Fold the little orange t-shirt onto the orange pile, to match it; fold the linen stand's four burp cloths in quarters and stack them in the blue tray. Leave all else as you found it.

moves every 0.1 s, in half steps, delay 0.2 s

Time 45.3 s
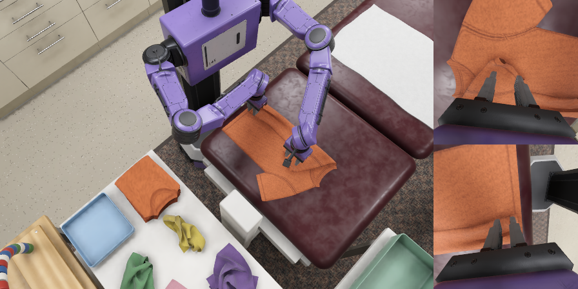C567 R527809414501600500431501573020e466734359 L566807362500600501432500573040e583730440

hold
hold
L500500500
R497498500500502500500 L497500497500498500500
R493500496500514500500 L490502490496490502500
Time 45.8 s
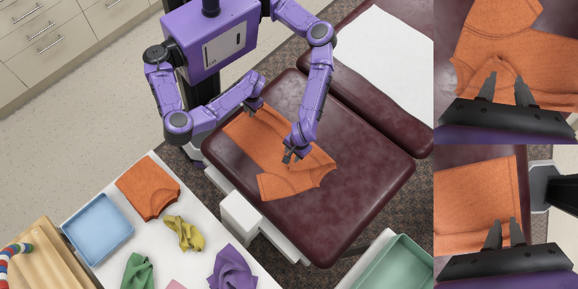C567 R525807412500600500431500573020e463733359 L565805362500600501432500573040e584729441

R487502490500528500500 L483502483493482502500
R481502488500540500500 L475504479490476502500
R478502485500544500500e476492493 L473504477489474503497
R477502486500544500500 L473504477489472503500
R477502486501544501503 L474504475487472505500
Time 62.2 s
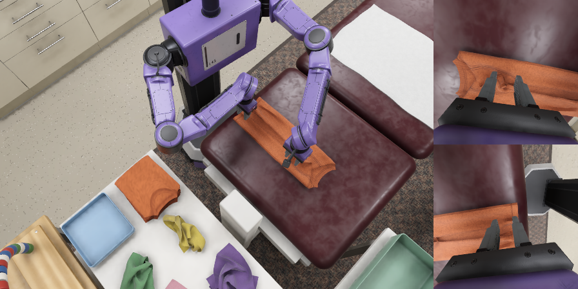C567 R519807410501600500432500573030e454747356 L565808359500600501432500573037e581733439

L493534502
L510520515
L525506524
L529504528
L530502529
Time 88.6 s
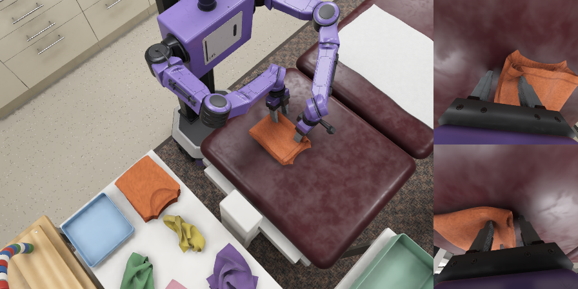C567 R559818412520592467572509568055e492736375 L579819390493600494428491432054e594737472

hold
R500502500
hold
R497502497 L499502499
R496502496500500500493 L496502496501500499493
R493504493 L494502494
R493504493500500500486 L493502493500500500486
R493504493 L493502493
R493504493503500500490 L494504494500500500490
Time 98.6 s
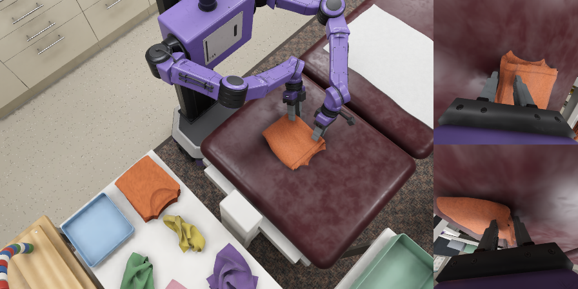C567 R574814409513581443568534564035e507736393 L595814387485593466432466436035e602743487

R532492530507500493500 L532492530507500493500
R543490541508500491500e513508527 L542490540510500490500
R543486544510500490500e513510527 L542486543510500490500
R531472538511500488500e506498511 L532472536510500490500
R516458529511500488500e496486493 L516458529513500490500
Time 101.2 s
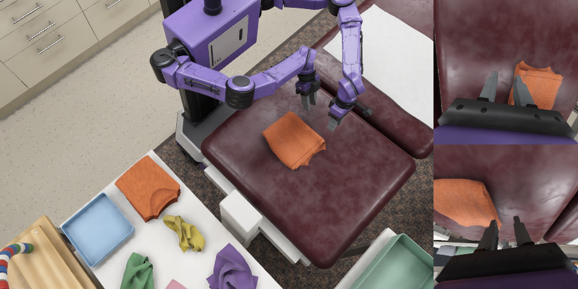C567 R588802414523585453571518568035e513731388 L609802392497598478428483433035e609731486

hold
hold
hold
hold
hold
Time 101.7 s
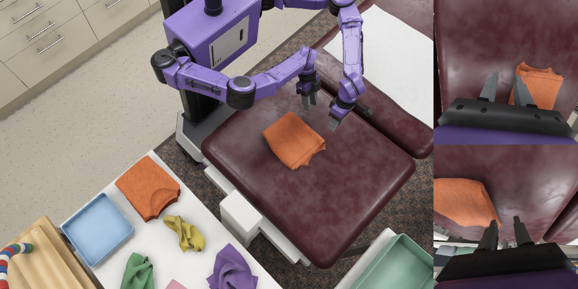C567 R588802414523585453571518568035e513731389 L610802392497598478428483433035e609731486

R474496486504500501500 L493500496503514497500
R450496471507500501500 L487502490504530496500
R431494456513502501500e450484425 L484504485507540496500
R425496454514502503500e442486422 L483504483508544494503
R424494455514502503500e438488426 L481502485508544494500
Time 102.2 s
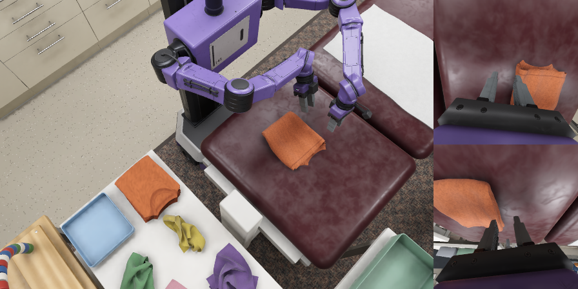C567 R582801411523587456571516569035e509729382 L608803391496598480420485442035e608731484

R425494456513502504500e433488431 L483502486507544493500
R424492458513502504500e429494432 L483502486507544493500
R425492456513502504500 L483502483508544494500
R424494455514502503500 L483504483508544494500
R424494455514502503500e415496444 L484504485508544494500
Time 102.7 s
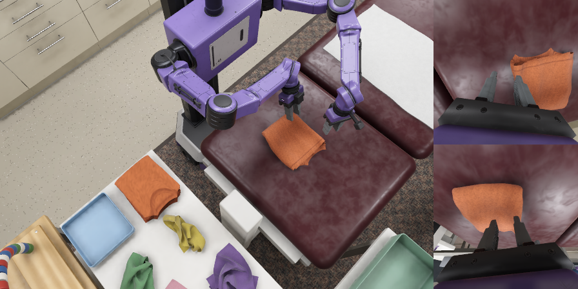C567 R566799401521591465572510569035e494727366 L604803388496599488405492471038e605730476

R425494456513502504500e414502448 L486502486507544493500
R425494456513502504500e411506454 L484502485507544493500
R425494456513502504500e407506458 L484502485508544494500
R424494455513502504500e400506463 L484502485508544494503
R424494455511502503500e397508468 L484502485507544496500
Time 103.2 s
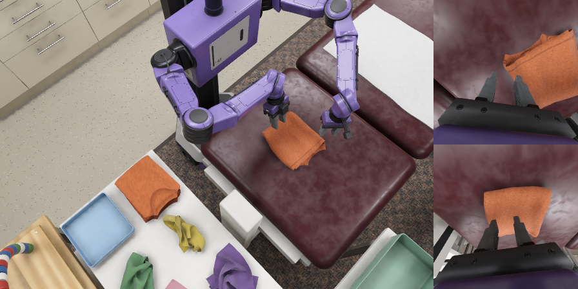C567 R550798392519595474572504569035e475727355 L601804384497600495400498503038e601729469

R424494455511502503500e396510475 L484504485507544496500
R424496455510502504500e396514481 L480508481506544497500
R423498451509500505500 L473514477503544500500
R421500447507500507500 L468516472501542501500
R421500444506500506500 L468518472502542504500
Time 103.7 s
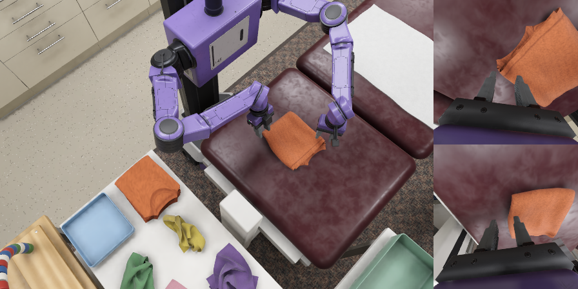C567 R534797382518597482573500569035e453730350 L597805381499600500407499536041e596730462

R420500445506500506500 L467518474502542504500
R421500447504500507500 L467518474502544504500
R420500445504500507500e401524522 L468518472503544503500
R425500448504502507500 L470520474503542503500
R447500463 L478528482501528501500
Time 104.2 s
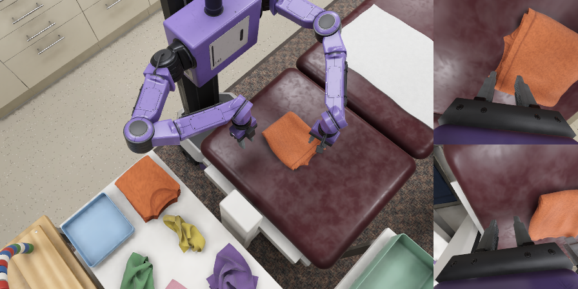C567 R517797371514598486572500569035e430732353 L590809375497600503423496564041e590733455

L490534490
R491500495 L499542499
L501542501
L501530501
hold
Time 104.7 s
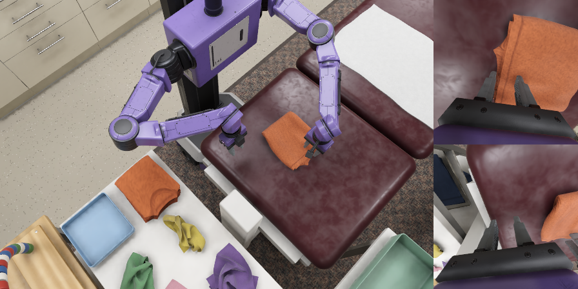C567 R510797366512598487573500568035e422735355 L587817373497600504431495573041e587738451

R500500500
L500502500500502500497
L500502500500502500496
hold
L500502500500500500503
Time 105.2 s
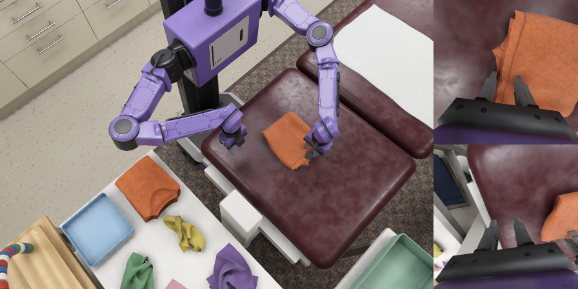C567 R510797366512598487573500568035e422735355 L587818373497600504432495573037e587739451

hold
hold
hold
L499500501
L496500504500500500492
L494500506
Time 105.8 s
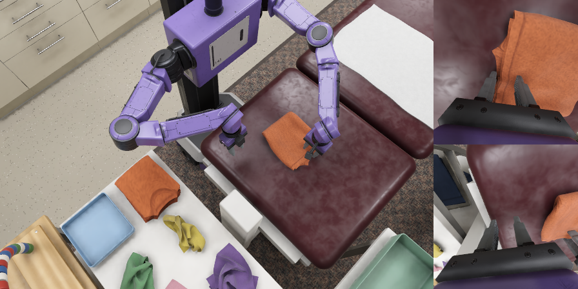C567 R510797366512598487573500568035e422735355 L587818373497600504432495573040e587739451

L494500506500500500490
L494500506499500499493
L494500506500500500490
L494500506
L494500506499500501490
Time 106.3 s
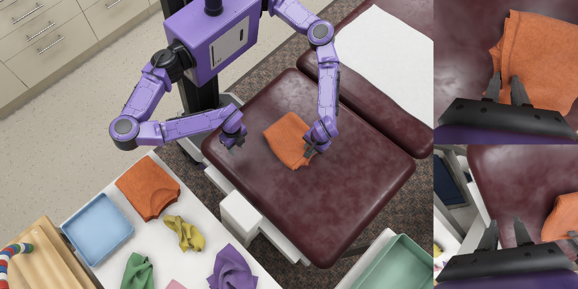C567 R510797366512598487573500568035e422735355 L586818374497600504432495573020e588739452

L494502506499500501490
L494502506500500500495
L496502504500500500495
L496502504
hold
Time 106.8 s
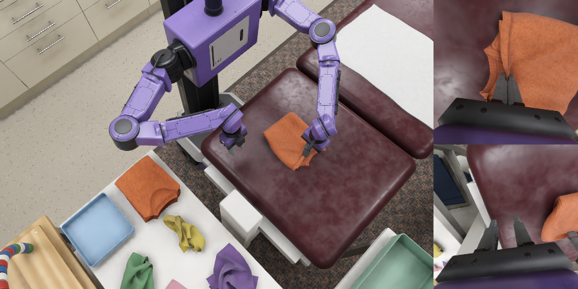C567 R510797366512598487573500568035e422735355 L585818375496600504432495573005e589738453

L499498504
L489484512496498496490
L479468522493498493500
L470454529490500490500
L467446532490500490500
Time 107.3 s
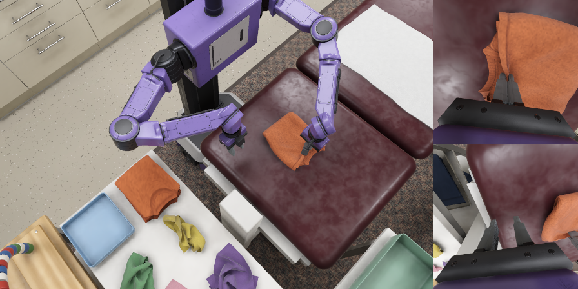C567 R510797366512598487573500568035e422735355 L583816377498600502431498573004e592735456

L467446532490500490500
L470450529490500490500
L478464520
hold
L496494504
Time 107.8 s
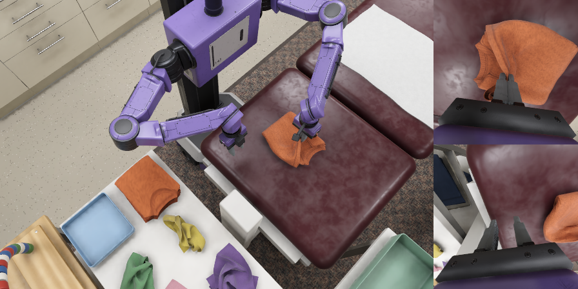C567 R510797366512598487573500568035e422735355 L577805383506600493432509573004e597725463

hold
hold
hold
L485476516
L467452532501500501500
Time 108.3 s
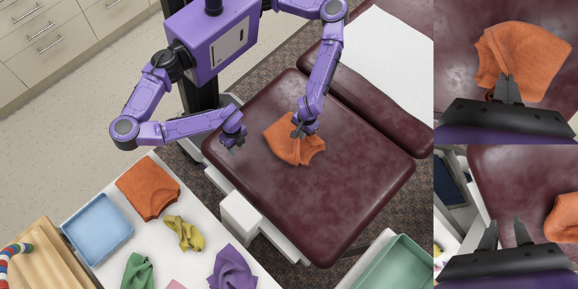C567 R510797366512598487573500568035e422735355 L576805383506600494432508573004e597725464

L454432545503500503500
L449428551507500504500
L449426551
L447428549506500506500
L449428551506500506500
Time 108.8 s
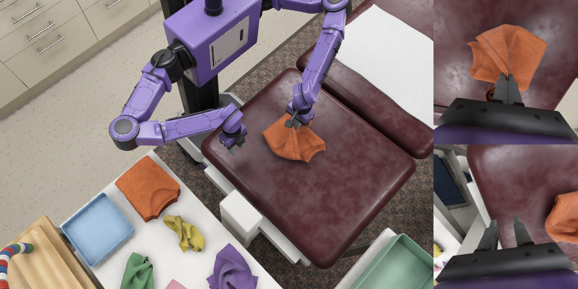C567 R510797366512598487573500568035e422735355 L568792392504600495432506573004e598717469

L449426551506500506500
L449426551506500506500
L450434549
L446474551
L446518554504500501500
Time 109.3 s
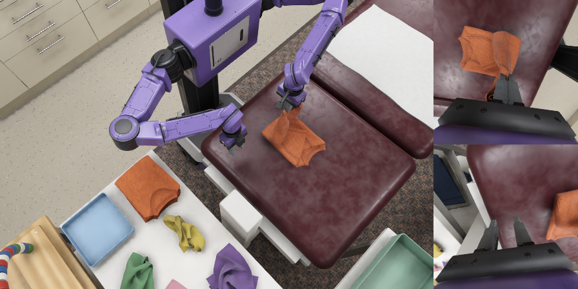C567 R510797366512598487573500568035e422735355 L557777402501600498432502573004e598709475

L445550555
L445562555
L445566555
L445566555
L445564555
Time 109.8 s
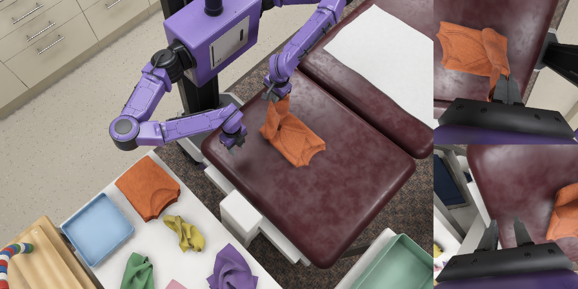C567 R510797366512598487573500568035e422735355 L545785414500600500432500573004e599711475

L445564555
L445564555
L445566555
L445564555
L447560552
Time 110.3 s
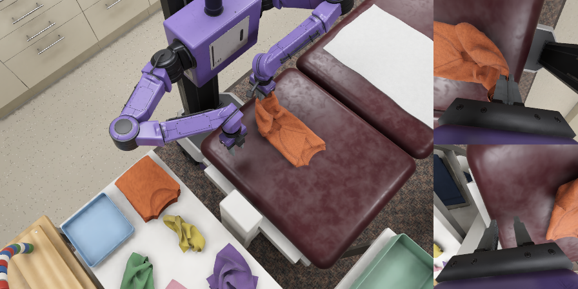C567 R510797366512598487573500568035e422735355 L533799426500600500432500573004e599716471

L461542538
L481522520
hold
hold
L500500500
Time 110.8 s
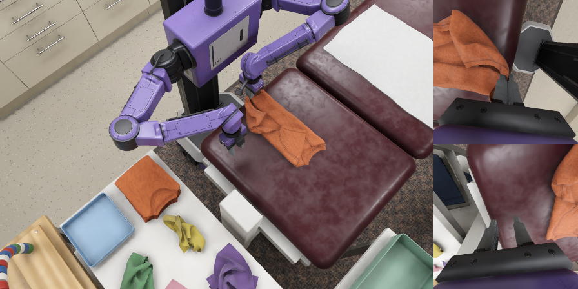C567 R510797366512598487573500568035e422735355 L526807433500600500432500573004e597721466

hold
L499500501500500500530
L496504504
L494508506
L494508506
L501498501500498500500
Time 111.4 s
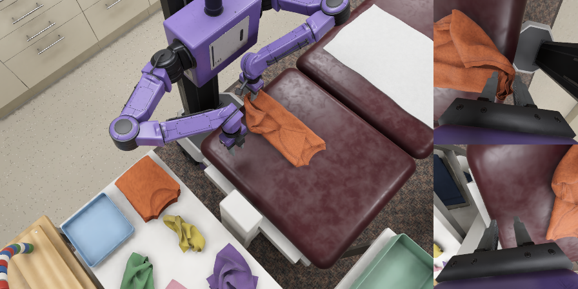C567 R510797366512598487573500568035e422735355 L526808433500600500432500573034e597721465

L518472495500490500500
L538446489500480500500
L552428486500474500500
R506500506 L561428489500470500500
R527500518 L582450504500466500500
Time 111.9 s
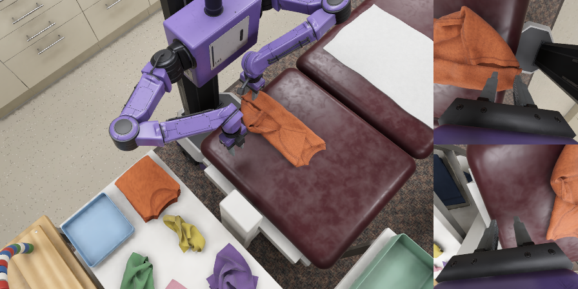C567 R510797366512598487573500568035e422735355 L529803432500600500427500568034e599718471

R552500533 L602474520500462500500
R569500544 L620494534500460500500
R576500548 L625500540500458500500
R575498549e597486485 L625500540501458499500
R573498548 L624500538501458499500
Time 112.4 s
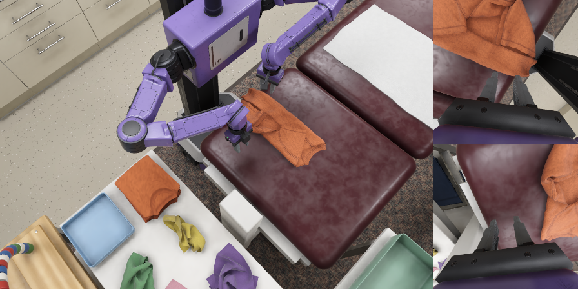C567 R519797371512598487573500568035e436731351 L549795435499600499411500546034e608716495

R573500548 L624500538501458499500
R575500549 L625502540501458499500
R576500551e595492508 L627502541501458499500
R576498551e591496512 L625502540501458499500
R575500549e587496516 L625500540501458499500
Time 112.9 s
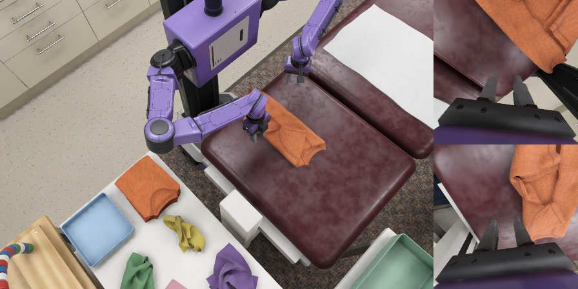C567 R535797381511598487573501568035e457728351 L576795443499600499401499517034e609722520

R573500548e587498522 L624500538501458499500
R573498548e583496526 L625500540501458499500
R567498545e576500528 L617502537501462499500
R547500531 L583502526501474499500
hold
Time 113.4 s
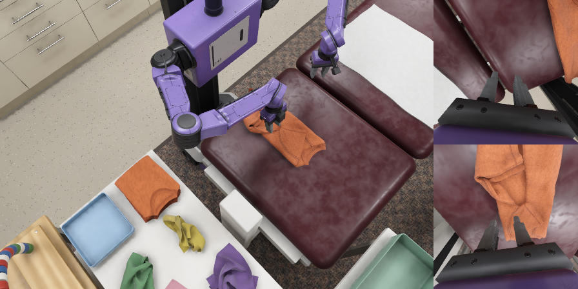C567 R551797392511599487573501568035e476728356 L602795451499600499401499486034e605728535

hold
hold
hold
R503502500500496500500
R518510501503486503500
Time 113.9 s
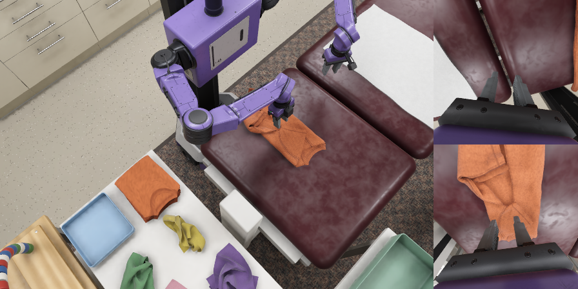C567 R555797395512598487573500568035e479728357 L610795453499600500403499478034e605729536

R534520499504476507500
R548526499506468508500
R552528497504466510503
R552530500506464508500e540540519
R552530500507464510500e540544522
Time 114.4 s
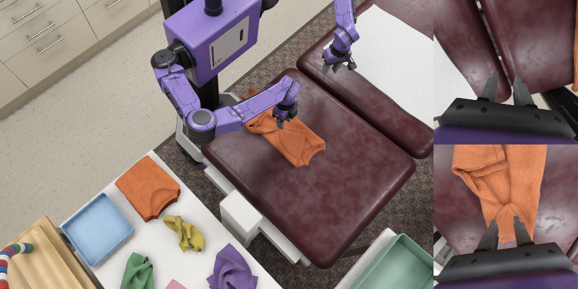C567 R561800394509599491563501578035e485732359 L610795453500600500403500478034e605729536

R551530499507464510500
R552530497506464508500
R552530497504464510500
R551530499504466507500
R535534501503476506500
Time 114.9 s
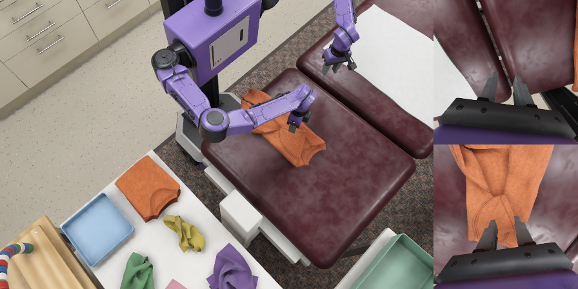C567 R572807394503600498540501592038e494740365 L610795453500600500403500478034e605729536

R517538500e519532518
R503542500
R499540499
R500530497
R500514494500500500494
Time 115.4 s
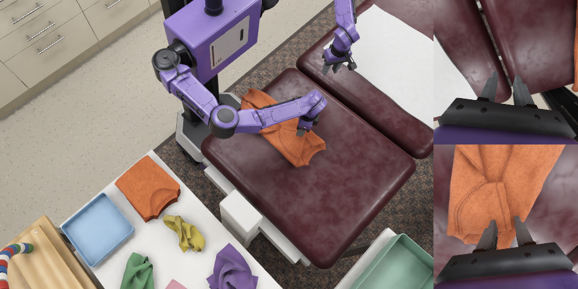C567 R578815394500600500527500596038e499746369 L610795453500600500403500478034e605728536

R500504494
R498500493500500500492
R497500492
R497500492500500500494
R497500492
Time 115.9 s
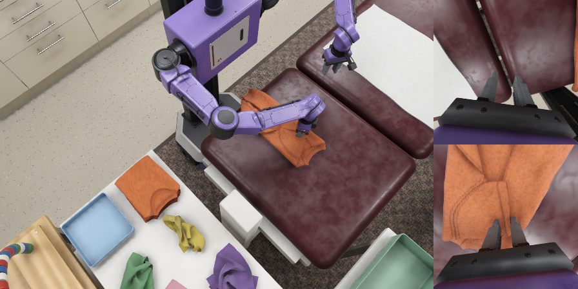C567 R578818393500600500527500596024e499747369 L610795453500600500403499478034e605728536

R497500494500500500493
R498500493
R497500494500500500495
R498500493500500500495
hold
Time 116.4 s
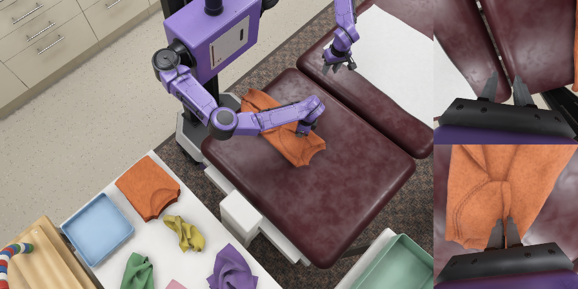C567 R577818391500600500527500596005e498747369 L610795453500600500403499478034e605728536

hold
R497496497
R490482490500504500500
R480464481500506500500e477482478
R473450474500510500500e467474471
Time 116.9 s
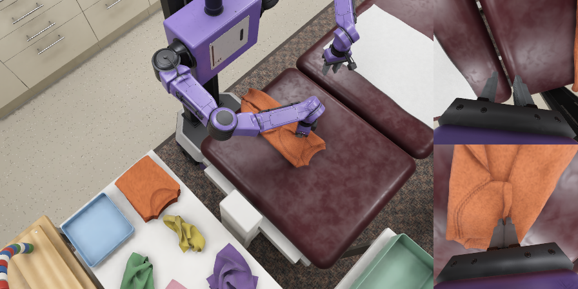C567 R577817391500600500527500596005e497746368 L610795453499600500403499478034e605728536

R470444474500512500500e463472470
R468444472500512500500 L500498500
R471448475500512500500
R480462481
hold
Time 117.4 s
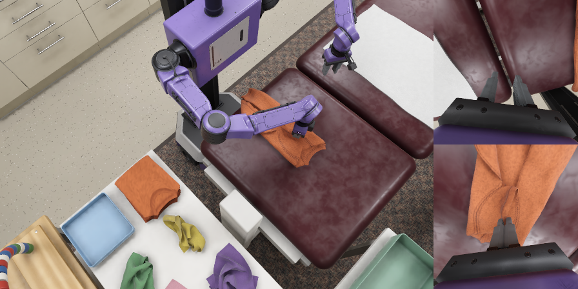C567 R571807385501600500535500594005e490740362 L610795453500600500403499478034e605729536

hold
hold
hold
R480480481501510501500 L488500489
R458460463500520500500e456478474 L475500476
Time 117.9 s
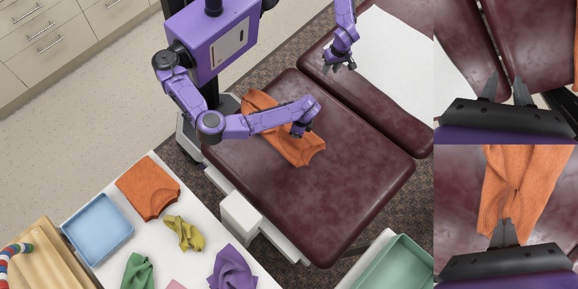C567 R569803384500600500537500593005e489738361 L610795453499600500403499478034e605729536

R444446446500528500500 L467500468
R439442442500528500500 L462498464
R439444442501528501500 L462500467
R439446445501528501500e429470476 L464500465
R437472450507526496500e417494474 L458500454
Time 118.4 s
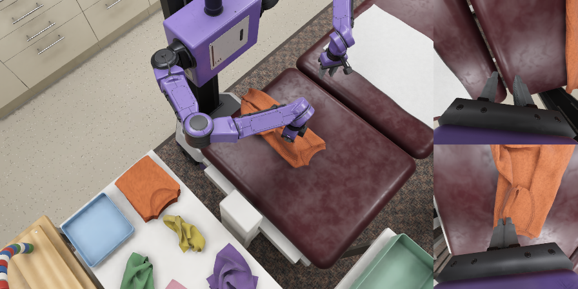C567 R559793374501600500552500585005e477732355 L604795447500600500403500478034e607725530

R430502455513520490500e400520471 L449500437
R425528456519516485500 L443498426
R424536458521514484500 L440498424
R426538459521514484500 L440500424
R428536462519514483500 L440500426e502494411
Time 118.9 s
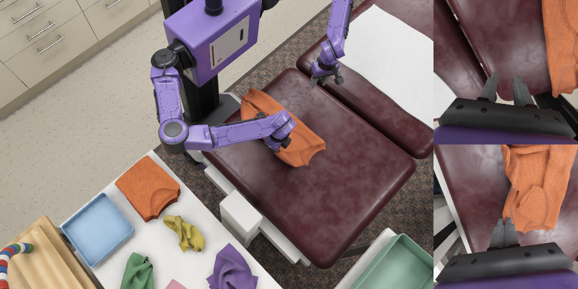C567 R544793364509599509564488576005e456735350 L593795435500600500403500478034e610721515

R428536462519516483500 L440500426
R431534462518514484500 L443500429
R448524473513510490500 L461500449
L480500472
hold
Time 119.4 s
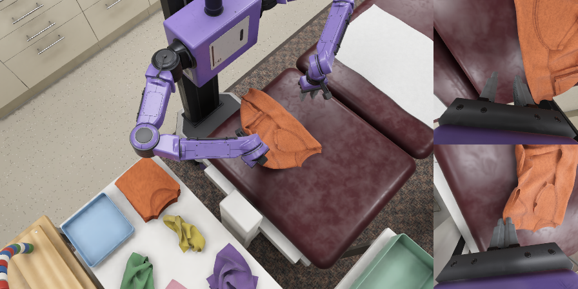C567 R529801356522595520569470566005e434740351 L581795420500600500403500478034e609719496

R501498501
hold
hold
hold
hold
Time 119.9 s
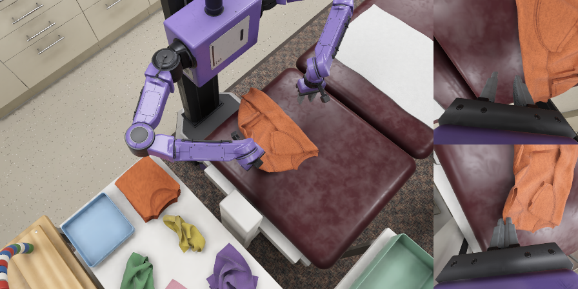C567 R528801356522595521569470565005e433741352 L581795419500600500403500478034e609719495

hold
hold
hold
L496500496
L478510468500502500500
L459522436500504500500
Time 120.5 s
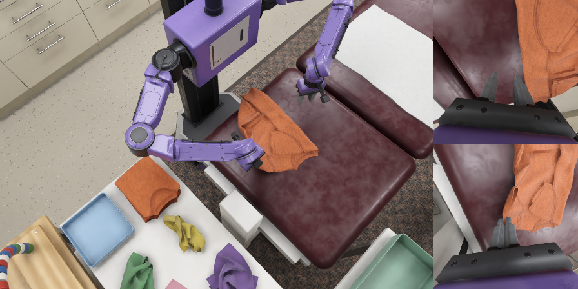C567 R528801356522595521569470565005e433740352 L581795419500600500403500478034e609719495

L443532409500506500500
R500502497501500499500 L437534401499508499503
L436536400499508499500
L434534401499508499500
L434534401500508500500
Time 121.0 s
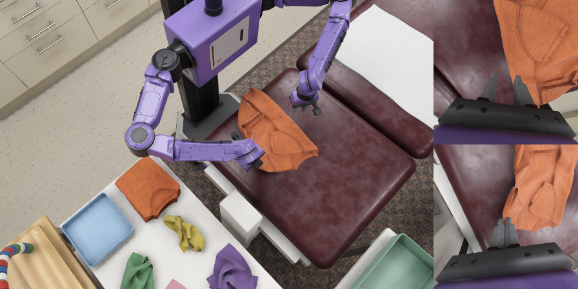C567 R528801355523595521569469565005e433741352 L571800404500600500402500481037e603722475

L434534401499510501500
L436536400497508500500
L438534405497508500500
L453534430
L471534461
